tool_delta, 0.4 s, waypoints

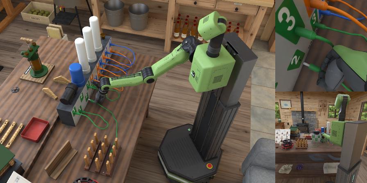R -293 1523 1173, -50 72 -47, 21 63 75, 0, tips 16 37 106, 19 53 108, 7 45 63, -11 44 56. Base. Camera 2345, 0 76 65, 100 0 0

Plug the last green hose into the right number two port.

R505505498499500500500t502508496i501493496m500499501r500500500
